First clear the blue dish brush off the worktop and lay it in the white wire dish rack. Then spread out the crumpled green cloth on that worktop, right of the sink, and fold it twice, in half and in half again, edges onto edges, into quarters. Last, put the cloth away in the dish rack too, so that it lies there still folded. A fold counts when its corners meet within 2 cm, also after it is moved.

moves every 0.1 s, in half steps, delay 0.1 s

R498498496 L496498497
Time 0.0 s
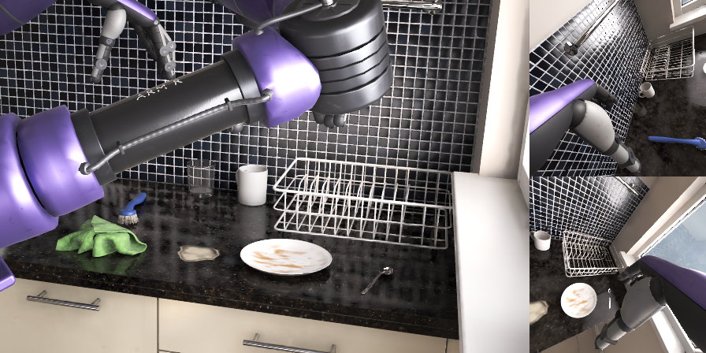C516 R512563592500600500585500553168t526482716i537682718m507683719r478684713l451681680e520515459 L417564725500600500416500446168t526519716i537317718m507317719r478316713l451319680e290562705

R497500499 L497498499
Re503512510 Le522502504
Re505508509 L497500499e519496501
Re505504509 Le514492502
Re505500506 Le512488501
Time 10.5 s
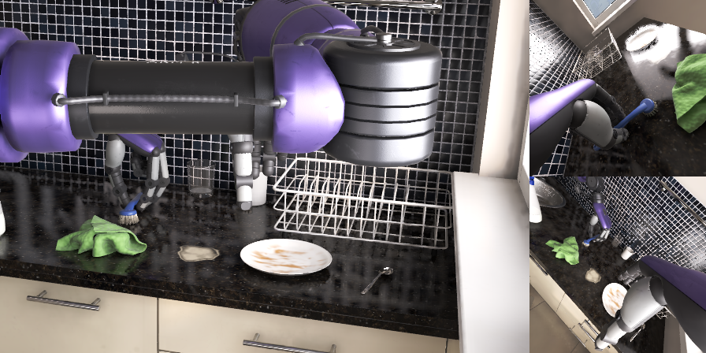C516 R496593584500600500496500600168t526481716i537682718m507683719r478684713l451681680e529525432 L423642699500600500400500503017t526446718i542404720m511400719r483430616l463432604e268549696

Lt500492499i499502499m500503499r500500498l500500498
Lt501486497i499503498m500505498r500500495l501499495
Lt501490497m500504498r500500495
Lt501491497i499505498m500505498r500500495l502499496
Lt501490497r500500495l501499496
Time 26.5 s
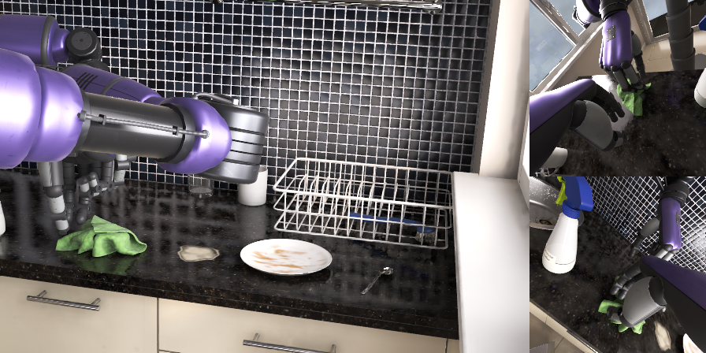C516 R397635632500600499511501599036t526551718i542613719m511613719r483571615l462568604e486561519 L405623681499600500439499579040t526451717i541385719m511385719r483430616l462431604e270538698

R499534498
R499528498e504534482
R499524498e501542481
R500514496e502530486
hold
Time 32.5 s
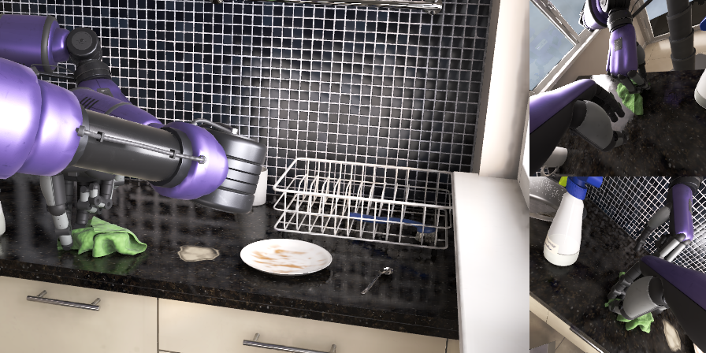C516 R398640630500600500511500599000t526567718i543589720m511593719r482575598l461574589e487567516 L405623681499600500439499579040t526451717i541385719m511385719r483430616l462431604e270538698

R499482451e526502473
R499492446e524510469
R498496449
R499496455
R499496469
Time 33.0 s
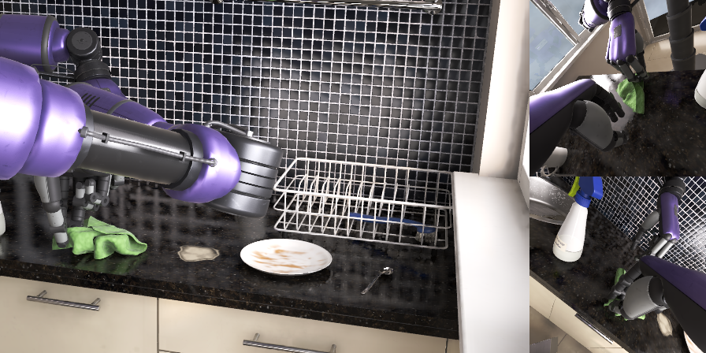C516 R398636618500600502511498599000t526567718i543589720m511593719r482575598l461574589e492568509 L405623681499600500439499579040t526451717i541385719m511385719r483430616l462431604e270538698

hold
hold
R496500497
R496500497
hold
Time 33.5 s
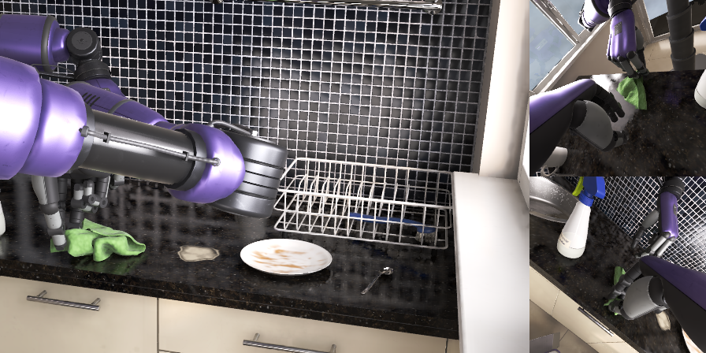C516 R398636615500600500511500599000t526567718i543589720m511593719r482575598l461574589e493567509 L405623681499600500439499579040t526451717i541385719m511385719r483430616l462431604e270538698

hold
hold
hold
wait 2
R498500496504502500500 L493502486500508500500
R497500495509502500500 L490506472499518498500
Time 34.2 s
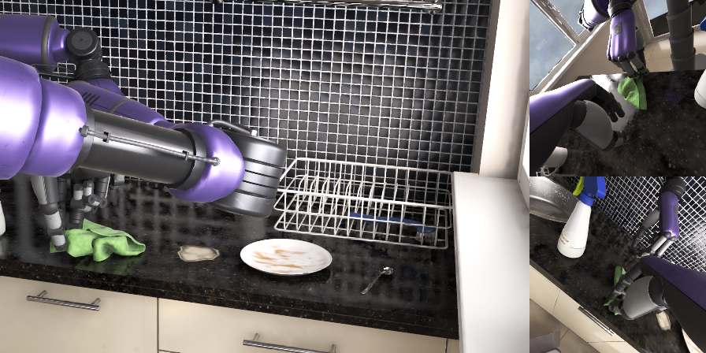C516 R398636615500600501511499599000t526567718i543589720m511593719r482575598l461574589e493567509 L405623681499600500441499581040t526451717i541385719m511385719r483430616l462431604e270538698

R495500491514502497500 L484510456500526500500
R495500491516502496500e509544466 L481510447500532500500
R496500493519502497500e508552460 L477514440500536500500
R498504492519502497500e512540462 L477516440498536501500
R498502492519502497500 L479514443498536501500
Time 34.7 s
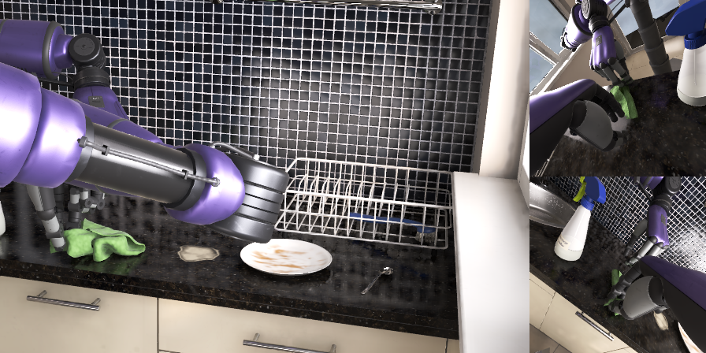C516 R398636614502598517513483598000t526567718i543590720m511593719r482575598l461574589e494576503 L400627667501600501467500595040t526451717i541385719m511385719r483430616l462431604e275541699

R495502491517502498500 L482516448498534501500
R495500494512502498500e520472492 L485518449498526501500
R495502496506500499500e526428511 L489522449497516504500
R500500500502500499500e522434511 L495528455
Re513470500 L498534462
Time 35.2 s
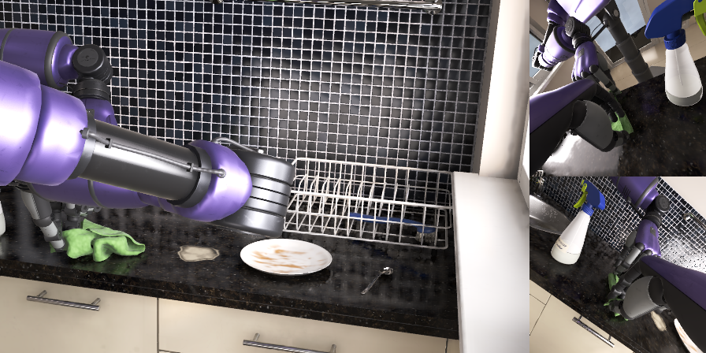C516 R398636614504596529514471595000t526567718i543590720m511593720r482575598l461574589e497570503 L397633654500600500488500599040t526451717i541385719m511385719r483430616l462431604e281545700

L499534476
L498530488499500498500
L497528495
L497526499
L497514499
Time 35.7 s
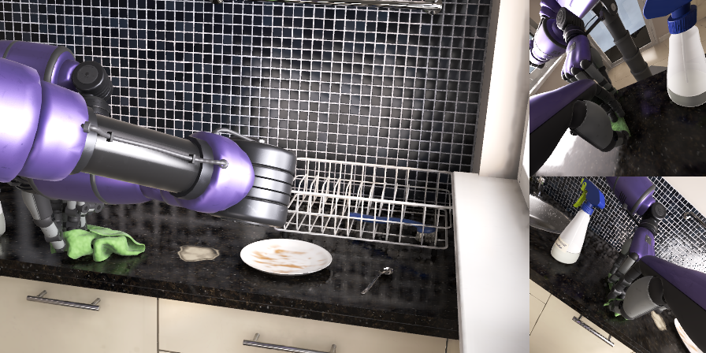C516 R398636614504596528514472595000t526567718i543590720m511593720r482575598l461574589e497569503 L397641650500600500487500599040t526451717i541385719m511385719r483430616l462431604e282548700

hold
Lm500498501
hold
Lt500496500i500503500m500502501
Lm500503501
Lt500496500i500503500m500504500
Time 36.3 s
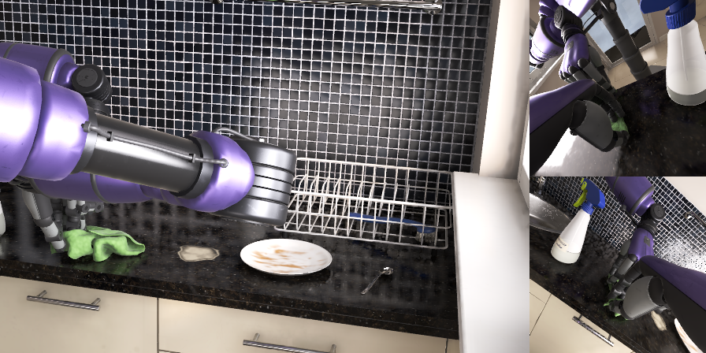C516 R398636614504596527514472595000t526567718i543590720m511593720r482575598l461574589e497569503 L397642650500600500487500599037t526450717i541387719m511387719r483430616l462431604e282548700

Lt500496500i500503500m500505500
Li500503500m500504500
Lt500496500i500503500m500504500
Lt500496500i500504500m500504500
hold
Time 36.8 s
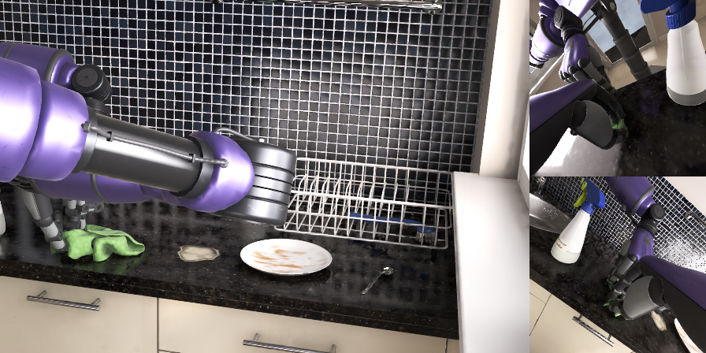C516 R398636614504596527514472595000t526567718i543590720m511593720r482575598l461574589e497569503 L397642650500600500488500599026t526444717i541391719m511393719r483430616l462431604e282548700

Lt500496500i500504500m500504500
Lt500496500i500504500
Lt500496500m500504501
Lt500496500i500504500
Lt500496500i500504500m500504500
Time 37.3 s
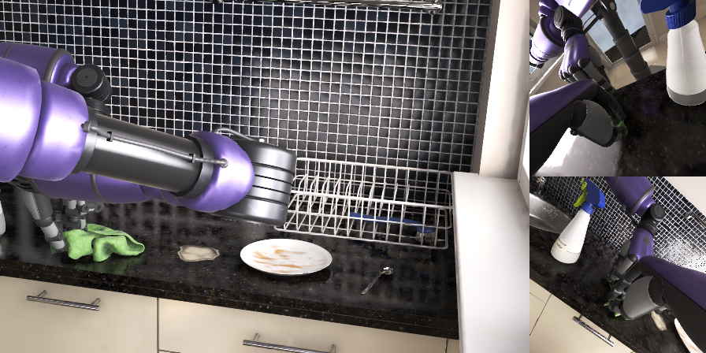C516 R398636614504596527514472595000t526567718i543590720m511593720r482575598l461574589e497569503 L397642650500600500488500599015t527438718i541397719m511398719r483430616l462431604e282548700

Lt500496500i500504500m500505500
L498502501t500496500i500504500m500505500
Lt500495500i500504500m500505500
Lt499495500i500504500m500499500
Lt499494500i500504500m500499500
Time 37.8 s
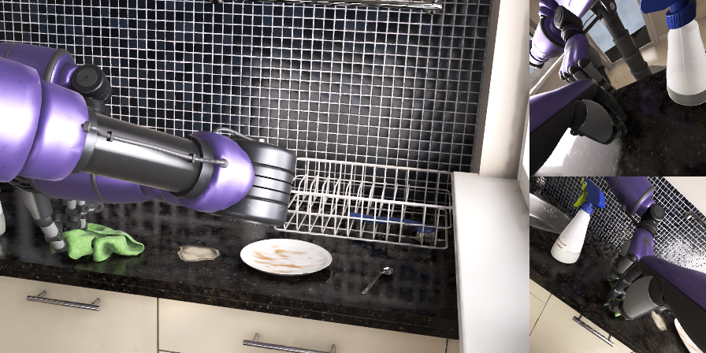C516 R398636614504596527514472595000t526567718i543590720m511593720r482575598l461574589e497569503 L397642650500600500488500599005t527434718i541403719m511402720r483430616l462431604e282548700

Lt500494499i500505500
Lt500493499i500505500
Lt500493499i500505500
Lt500498499i500506500
Lt501490496i499505498m500505498r500500498l501500498
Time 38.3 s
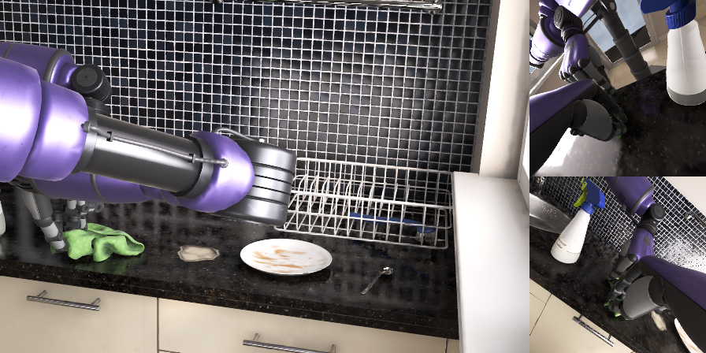C516 R398636614504596527514472595000t526567718i543590720m511593720r482575598l461574589e497569503 L397642650500600500487500599000t526430719i542409720m511401719r483430616l462431604e282548700

Lt502481493i497508496m499510496r500500495l501499495
Lt502474491i497509495m499513495r500500495
Lr500500495l501499496
Lr500500495l501499496
Lm499512495r500499495l501499496
